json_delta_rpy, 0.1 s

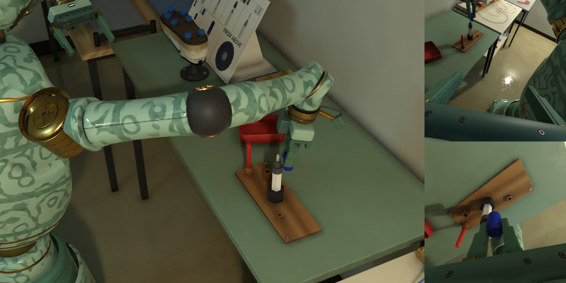R 516 -485 163, -13 13 -98, -67 -74 -1, 23. L 353 51 325, -6 -83 -55, -100 4 5, 110. Camera -307 -1134 1027, 53 58 -62, 73 -69 -3

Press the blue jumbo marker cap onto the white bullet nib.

{"right": {"position": {"x": -0.2, "y": 8.1, "z": 7.8}, "rotation": {"roll": -0.1, "pitch": -0.1, "yaw": 2.4}, "grip": 0.01}}
